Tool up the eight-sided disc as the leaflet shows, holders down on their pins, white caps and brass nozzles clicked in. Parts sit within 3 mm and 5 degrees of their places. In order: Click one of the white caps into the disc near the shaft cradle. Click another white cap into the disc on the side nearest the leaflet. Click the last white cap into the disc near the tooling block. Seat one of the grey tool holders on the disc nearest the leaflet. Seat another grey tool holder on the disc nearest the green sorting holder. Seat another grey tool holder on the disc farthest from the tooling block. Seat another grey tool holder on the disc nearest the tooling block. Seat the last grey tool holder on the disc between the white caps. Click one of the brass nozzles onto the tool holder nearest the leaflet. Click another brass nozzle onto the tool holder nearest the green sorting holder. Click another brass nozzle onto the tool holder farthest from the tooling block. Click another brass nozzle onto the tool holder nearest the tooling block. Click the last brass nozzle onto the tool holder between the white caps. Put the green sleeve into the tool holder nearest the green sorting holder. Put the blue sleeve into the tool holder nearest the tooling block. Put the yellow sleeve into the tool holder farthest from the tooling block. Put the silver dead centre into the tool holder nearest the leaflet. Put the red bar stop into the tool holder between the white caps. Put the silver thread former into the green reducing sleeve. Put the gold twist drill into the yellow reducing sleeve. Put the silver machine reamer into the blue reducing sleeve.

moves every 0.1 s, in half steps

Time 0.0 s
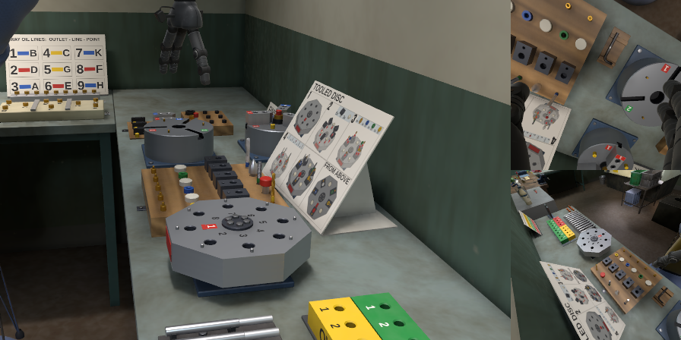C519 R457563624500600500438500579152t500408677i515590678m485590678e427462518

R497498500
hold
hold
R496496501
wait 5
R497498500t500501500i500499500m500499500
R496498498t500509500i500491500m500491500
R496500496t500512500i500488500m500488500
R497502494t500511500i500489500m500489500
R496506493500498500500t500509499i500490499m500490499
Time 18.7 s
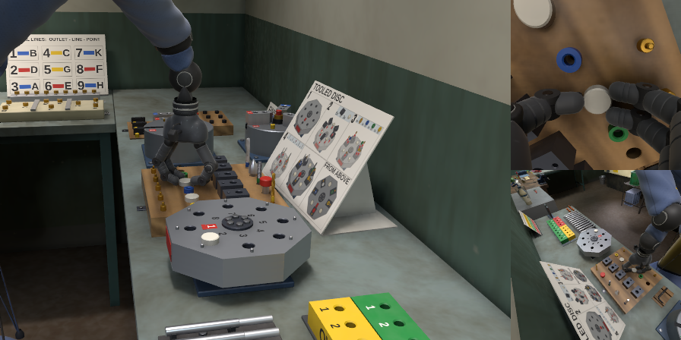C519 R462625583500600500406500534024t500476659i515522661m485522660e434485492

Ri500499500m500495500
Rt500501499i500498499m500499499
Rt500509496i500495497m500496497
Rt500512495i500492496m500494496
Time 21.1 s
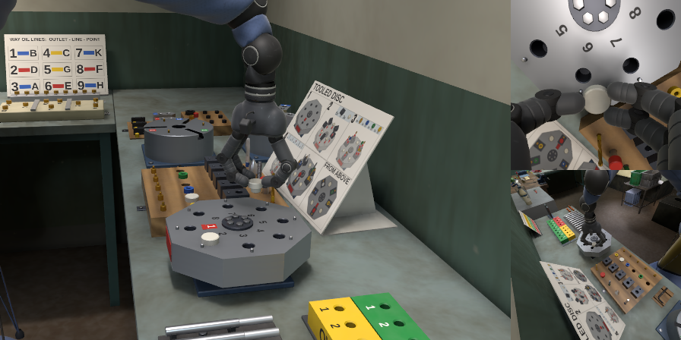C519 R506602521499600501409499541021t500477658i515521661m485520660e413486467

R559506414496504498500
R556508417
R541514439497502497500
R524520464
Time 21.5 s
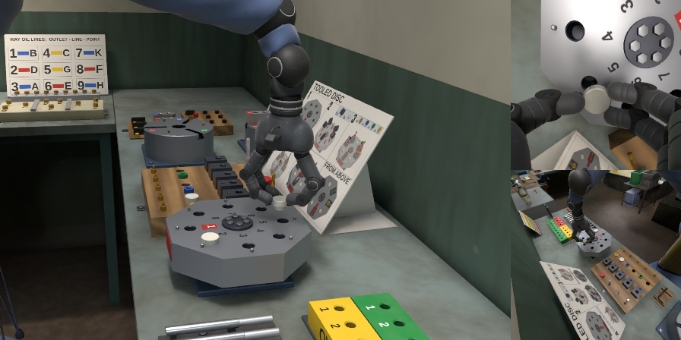C519 R517605506499600501410499543021t500477658i515521661m485520660e416488468

R509514483t500512494m500488493
Rt500509496i500490494m500491495
hold
hold
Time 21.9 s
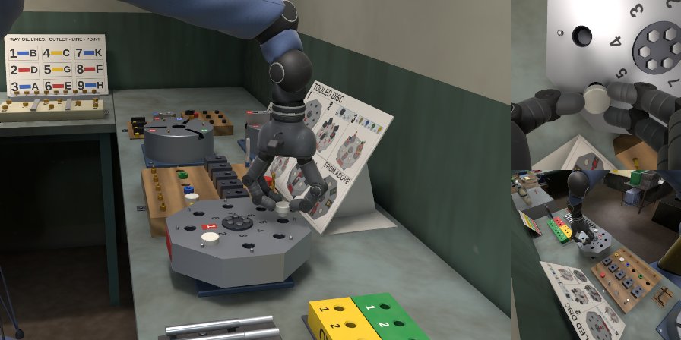C519 R518606505500600500409500543021t500477658i515521660m485520660e417489468

R499504501i500490495
R499510501
R499510501
R496506501
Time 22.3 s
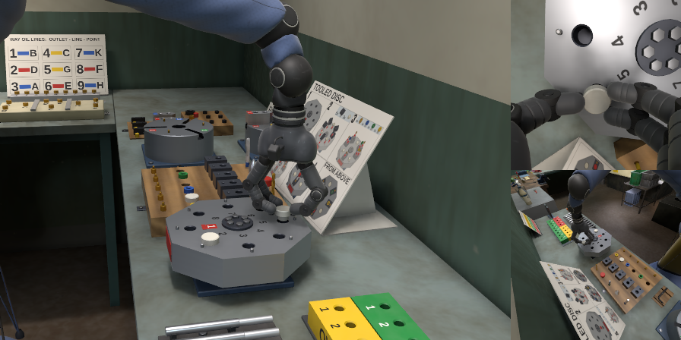C519 R518608505500600500409500543021t500477658i515521661m485520660e418490468

R496508501
R496512501
R497516500
R497520500
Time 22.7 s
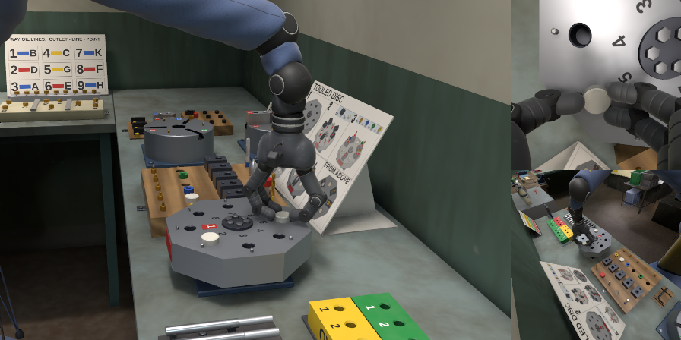C519 R518612505500600500409500543021t500477658i515521660m485520660e419492467

R497522500
R497528500t500511496i500489495m500490495
R497528500t500513494i500488495m500489495
R497522500t500515494i500487495m500488496
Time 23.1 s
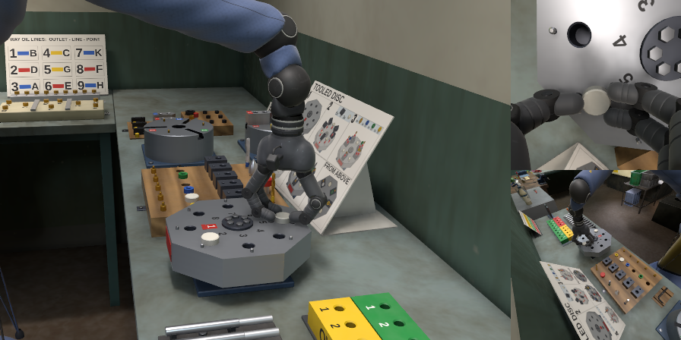C519 R518613505501600500410501543022t500476657i515521659m485520658e419493467

R497510500
R497498500
R497490500
R496486501
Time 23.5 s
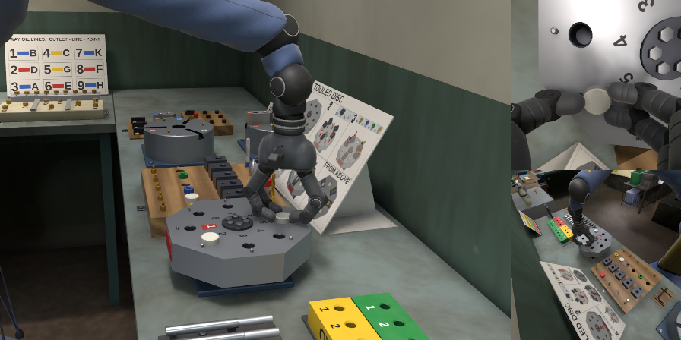C519 R518612505500600500410500543021t500477658i515521661m485520660e419493467

R496486501
Rt500512494m500488494
Rt500514493m500487493
Ri500486492
R496488501500500500500t500511495i500489495m500490495
Rt500504498i500496498m500497498
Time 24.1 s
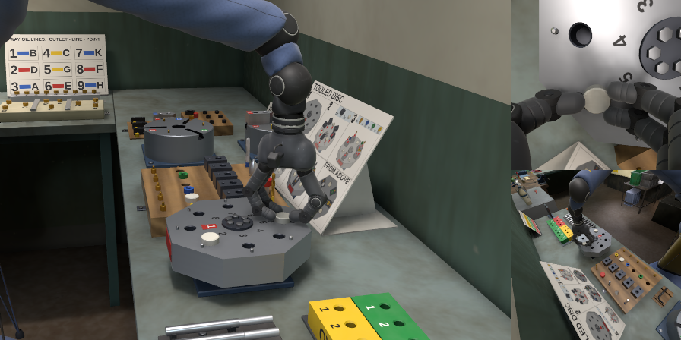C519 R518612505500600500410500543021t500477659i515521661m485519661e418492467

Rt500499500i500501500m500501500
Rt500498500i500503500m500503500
Rt500496500i500504500m500505500
Rt500495499i500506500m500506500
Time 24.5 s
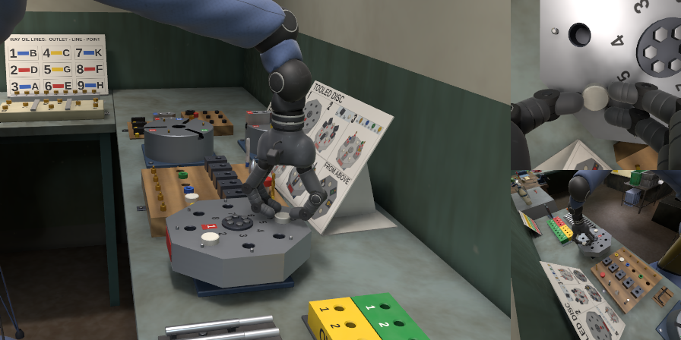C519 R518610505500600500410500543025t500475659i515523661m485522661e418492467

Rt500496500i500506500m500506500
Ri500504499
hold
Ri500500499m500501499
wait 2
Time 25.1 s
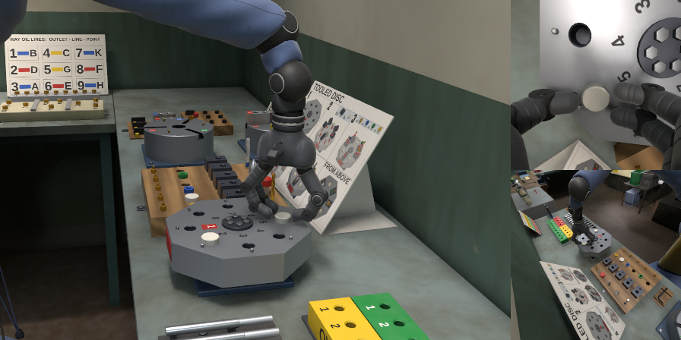C519 R518611505500600500410500543034t500471659i515528660m485527660e418492467

R496492501
R493480507500496500500
R484468515500490500500
R462468538500472500500
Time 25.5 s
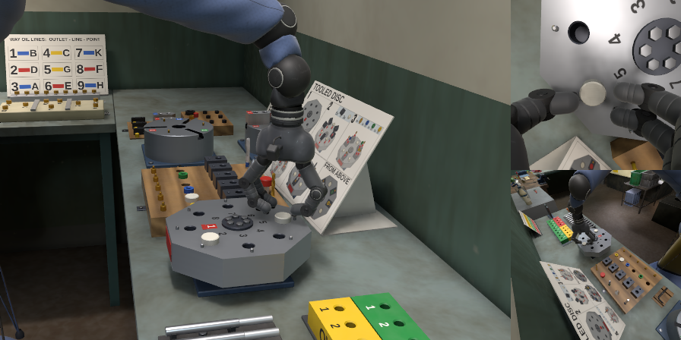C519 R517607506500600500408500540034t500471659i515528660m485527660e417490468

R440476562500456500500
R428484576500448500500
R424492580500444500500e481474507
R423500578501444501500e486478508
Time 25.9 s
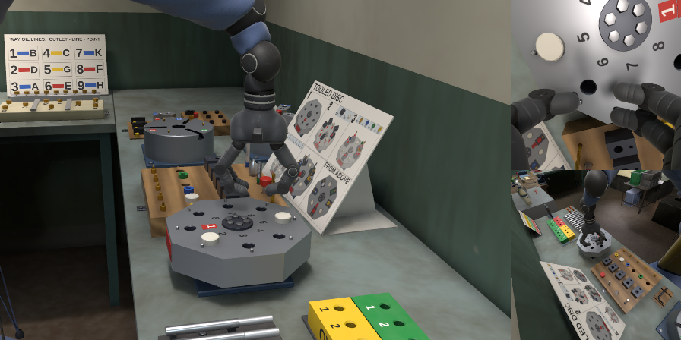C519 R503605521501600499400501504034t500471659i515528660m485527660e412483469

R424504580501444501500
R424508580501444501500
R424510580503444500500
R424516577503444500500
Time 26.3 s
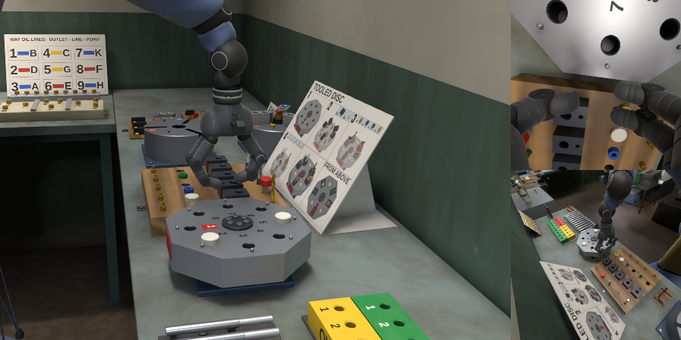C519 R487607538501600499407500463034t500471659i515528660m485527660e409478471

R427522577503444503500
R430532574501448501500
R436544569501452501500
R450552549501464501500
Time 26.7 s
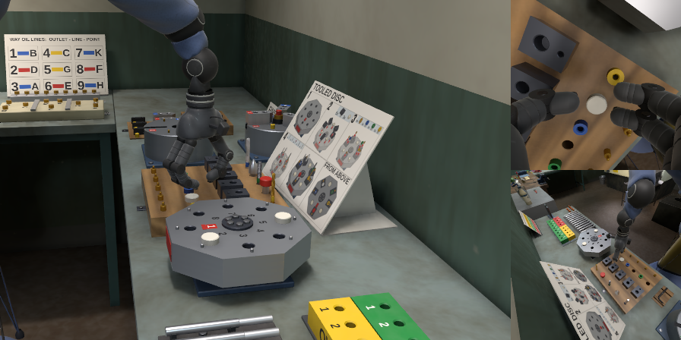C519 R473614554501600499428500431034t500471659i515528660m485527660e414478476

R468554530501478501500e537526507
R485544514e527526499
R496528504503498500500e517522495
R497510500
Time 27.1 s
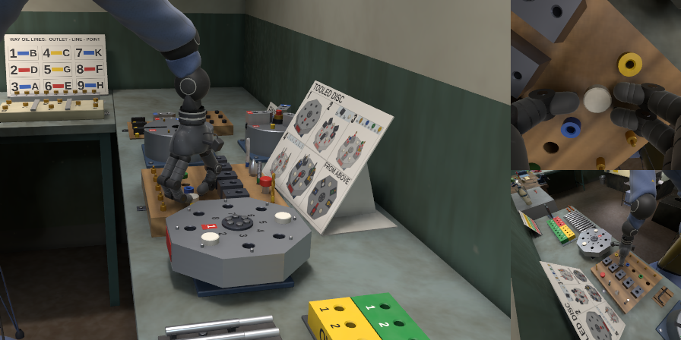C519 R469624558500600500435500424034t500471659i515528660m485527660e419482477

hold
hold
hold
Rt500505500i500496500m500496500
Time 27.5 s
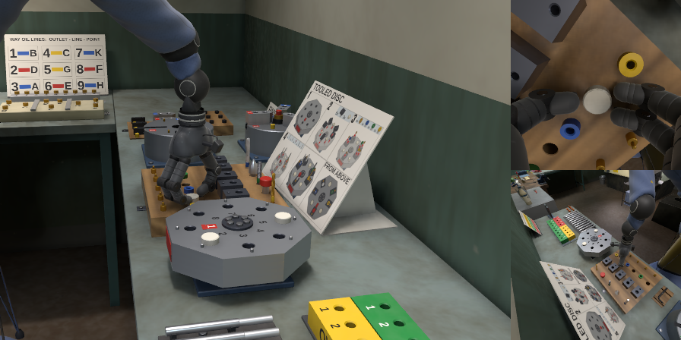C519 R469624558500600500435500424034t500471659i515528660m485527660e419482477

R497498500i500495500m500495500
Rt500505500i500495500
Rt500503500i500495500m500495500
Rt500502500i500495500m500495500
Rt500498500i500499500m500500501
Rt500503497i500496498m500497498
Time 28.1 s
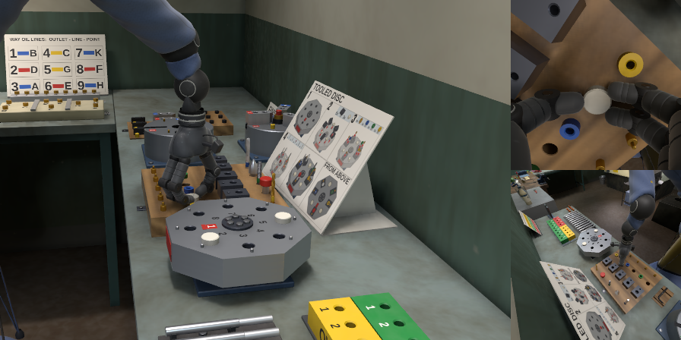C519 R469624558500600500435500424023t500475659i515521661m485521660e419482477

Rt500509495i500493496m500493496
R497494500t500514492i500489494m500489494
R497480500t500513494
R497464500t500514494i500488495m500488495
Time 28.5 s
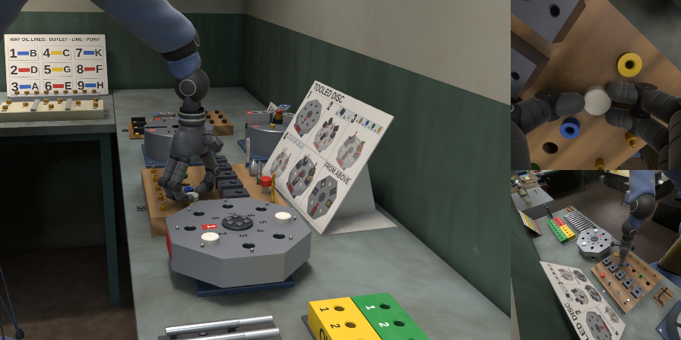C519 R469623557500600500435500424022t500477657i515521660m485521660e419481477

R497446497i500487494
R499434487m500487494
R505428459
R512432431
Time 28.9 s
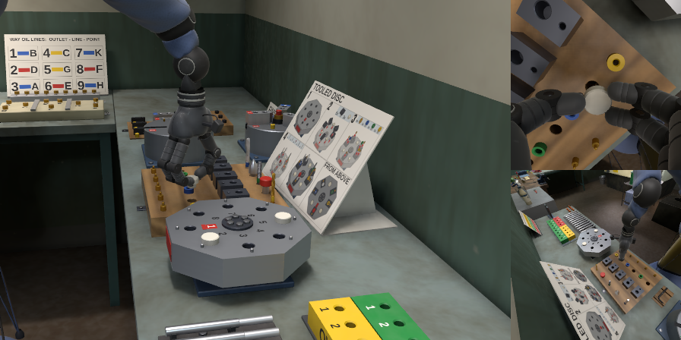C519 R469611553500600500435500424021t500477658i515521660m485521660e409476473

R514448410
R514464399e440488469
R517480396
R517490396
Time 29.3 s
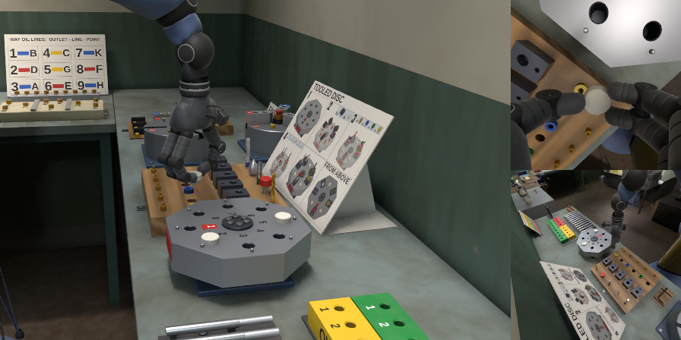C519 R473603533500600501435501424021t500477658i515521660m485521660e395473465

R514500396
R514508401
R509518431
R505524462
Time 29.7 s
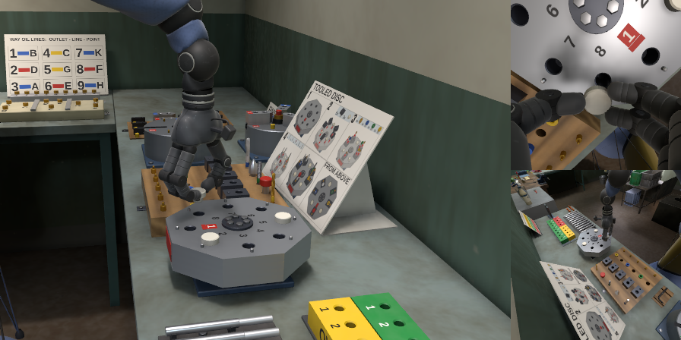C519 R476605513500600501435501424021t500477658i515521660m485521660e388475460

R500516486
hold
hold
R497496500
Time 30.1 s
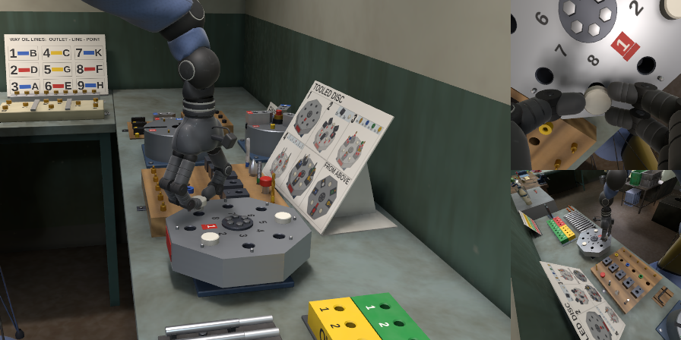C519 R477607511500600500435500424021t500477658i515521660m485521660e389475460

R497498500
R497502500
R497504500
R497506500
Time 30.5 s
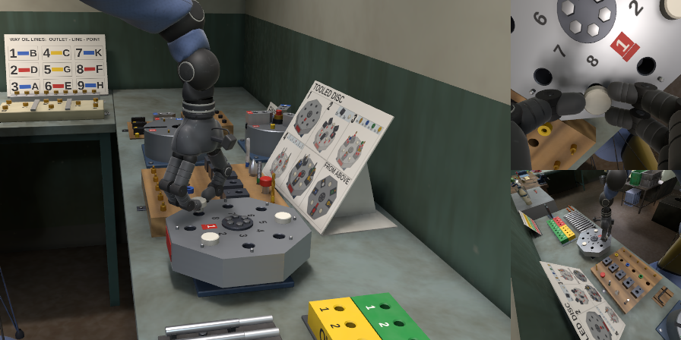C519 R477608511500600500435500424021t500477658i515521660m485521660e389476460

R499506501
R499510501t500512494
R497512500
R497516500
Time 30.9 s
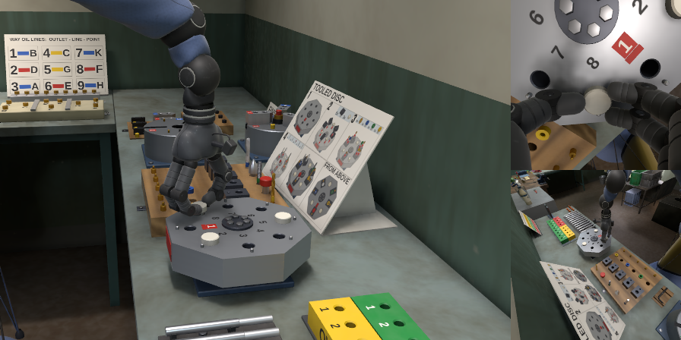C519 R477611511500600500435500424021t500477658i515521660m485521660e391477459

R497518500
R497522500
R496528501
R497528500t500514494m500488495
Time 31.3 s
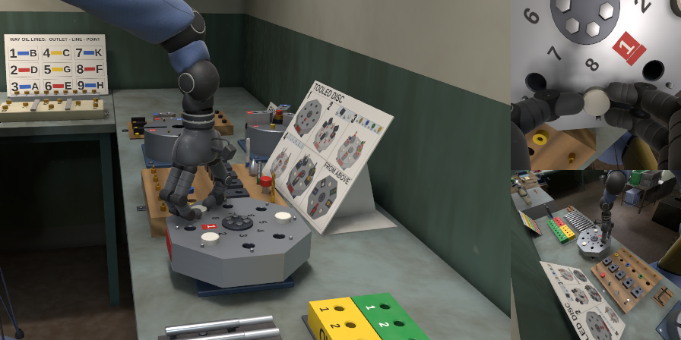C519 R477613510501600500435500424022t500476657i515520659m485521659e392478459

R499524501
R499510501
R499498501
R497490500
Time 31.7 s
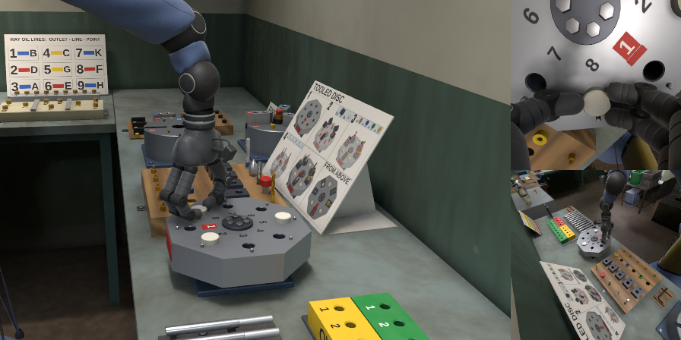C519 R477613511500600500435500424022t500477657i515520659m485521659e392478459

R496486501
R496486501
hold
hold
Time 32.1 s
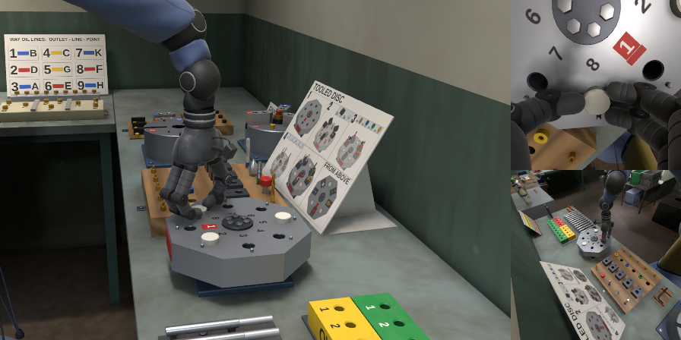C519 R477612511500600500435500424021t500477658i515520661m485521661e391478459

hold
Rt500507497i500493497m500493497
Rt500500499i500501500m500501500
Rt500498500i500502500m500502500
Rt500497500i500503500m500503500
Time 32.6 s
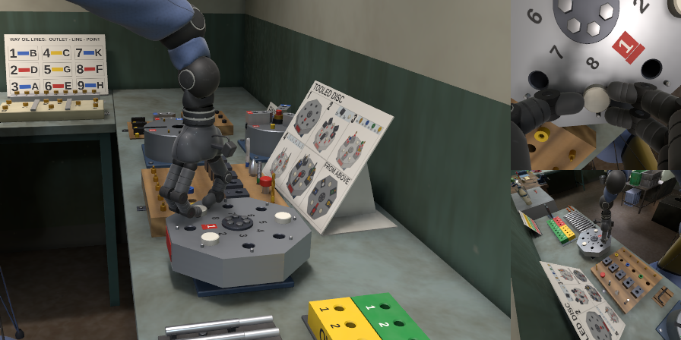C519 R477611511500600500435500424023t500476658i515521661m485522661e391477459

Rt500496500i500504500m500505500
Rt500496500i500506500m500505500
Ri500504499
Rm500502499
hold
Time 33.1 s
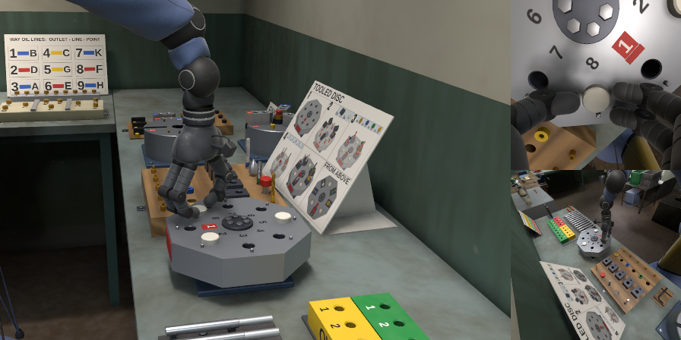C519 R477611511500600500435500424033t500471658i515527660m485527660e391477459

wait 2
R497494500
R497484500
R499468501
R499456501
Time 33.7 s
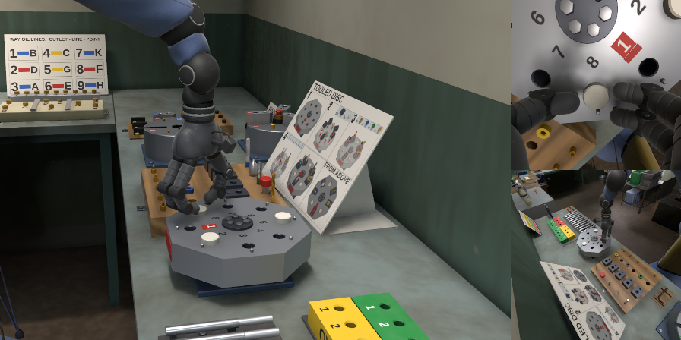C519 R477608511500600500435500424033t500471658i515527660m485527660e389476459

R497454500
R497464500
R499480501
hold
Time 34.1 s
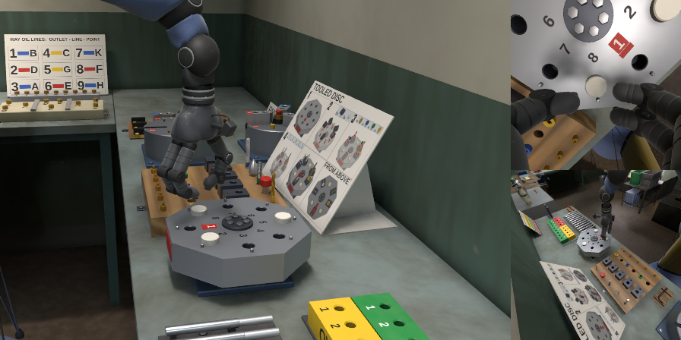C519 R477601511500600500435500424033t500471658i515527660m485527660e387473461

hold
hold
Rt500498503i500503503m500502503
R497496500t500486513i500516513m500516513
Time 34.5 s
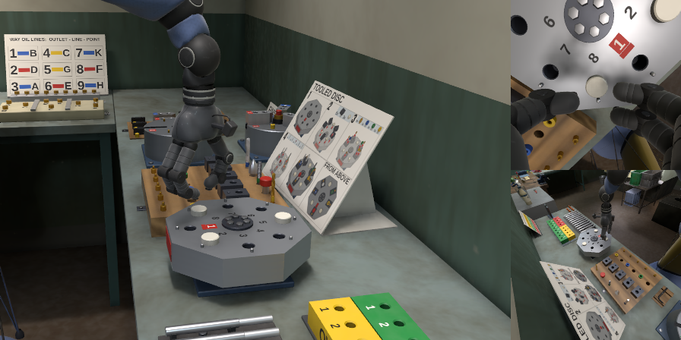C519 R477601511500600500435500424036t500470660i515528662m485528662e387473461

Rt500465520i500539520m500539520
Rt500445516i500549516m500549516
Rt500454506i500543506m500543506
Rt500470498
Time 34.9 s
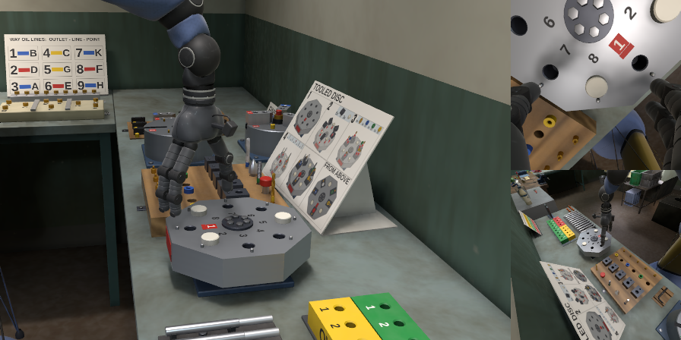C519 R477601511500600500435500424141t500416679i515580680m485580680e387473461

Rt500488497i500515497m500515497
hold
Rm500505499
Rt500499500
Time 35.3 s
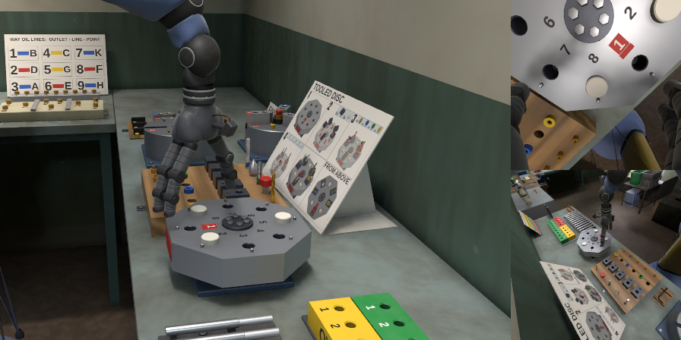C519 R477601511500600500435500424152t500408676i515590678m485590678e387473461

R497494500t500511500i500491500m500491500
R497490503t500513500i500488500m500487500
R500486508500504500500i500488500m500488500
R504484516500506500500t500508500i500489500m500489500
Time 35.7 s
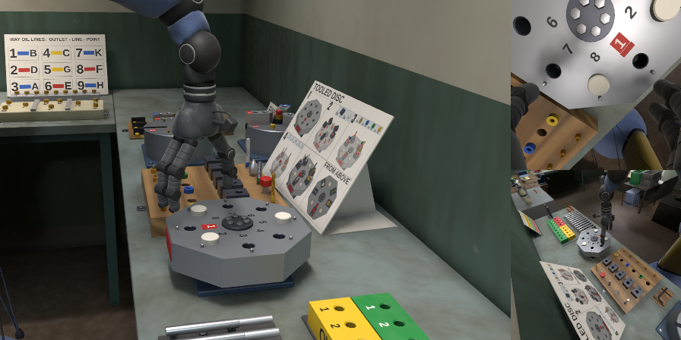C519 R477600512500600500434500425134t500421677i515577678m485577678e387472461

R508484523500510500500t500507500i500489500m500488500
R509486530500512500500t500506500i500489500m500489500
R510490534500514500500t500506500i500489500m500489500
R513490540500516500500t500506500i500489500m500489500
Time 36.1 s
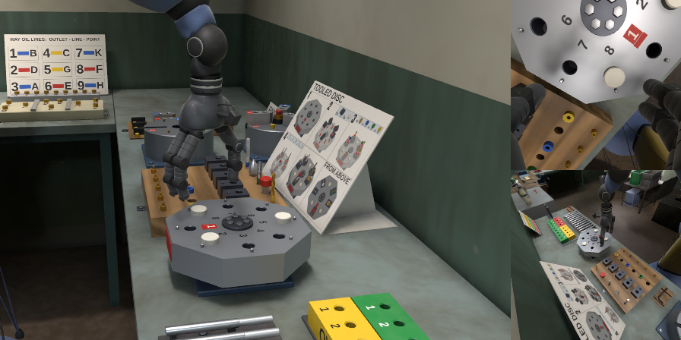C519 R480598518500600500427500431113t500429677i515564678m485564678e390472463

R514492541500518500500t500507500i500488500m500488500
R514494541500518500500t500508500i500488500m500488500
R513498540500518500500t500509500i500488500m500488500
R513498540500516500500t500509500i500488500m500488500
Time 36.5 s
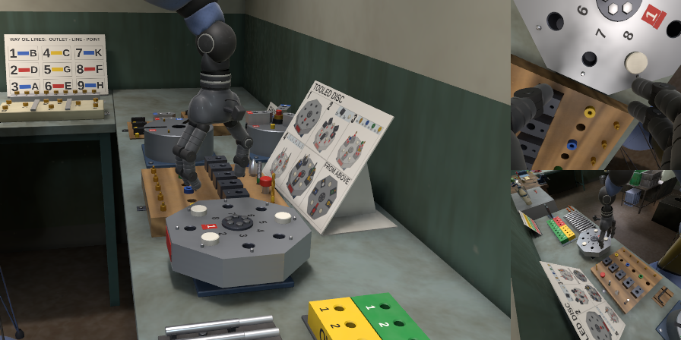C519 R483597527499600500419499442089t500438677i515550678m485550678e397473467

R514498541501516499500t500509500i500490500m500490500
R514498541501518499500t500509500i500495500m500495500
R513500540500518500500t500509500i500496500m500497500
R513502540500516500500t500511500i500498500
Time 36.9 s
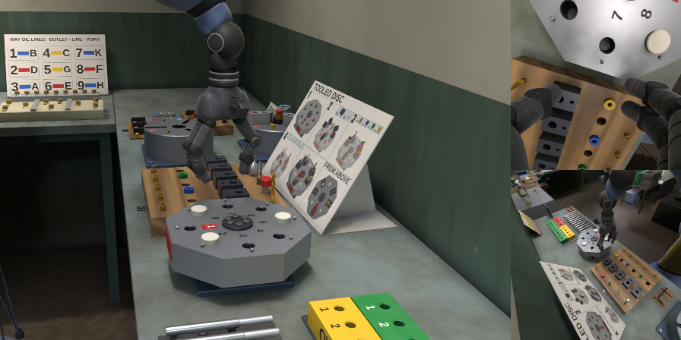C519 R487598536499600500412499453071t500449677i515543678m485543678e404474471

R514504541501516499500t500503499i500496499m500496499e535508519
R516504540501518499500t500514498i500487498m500487498e533508521
R516506540501518499500t500502500i500499500m500499500e535512519
R513510540500518500500t500515498i500492499m500492499e536516518
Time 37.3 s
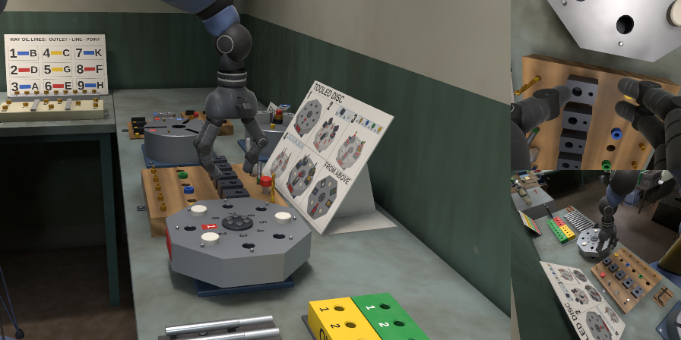C519 R491600545500600500406500465055t500458676i515536677m485536677e411475476

R512512539500516500500t500498501i500507501m500506501
R512514536501514499500
R509516527501512499500t500494501
R504520516
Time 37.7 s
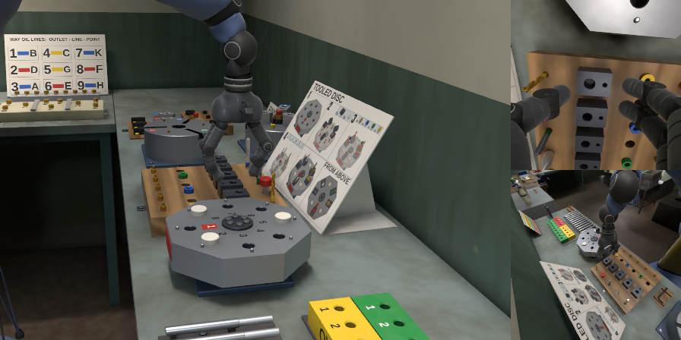C519 R494604552500600500403500474061t500458677i515541678m485540678e418478480

R500518508500504500500i500501500
R497516503m500501500
R497508500
hold
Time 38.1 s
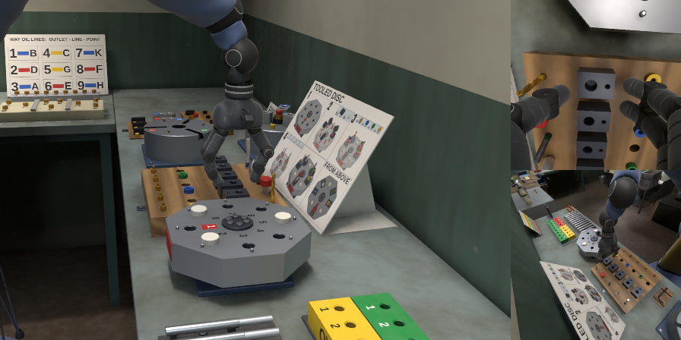C519 R494607552499600500403499475062t500457677i515541678m485541678e420479480

hold
hold
R496516501
R497536500
R497542500
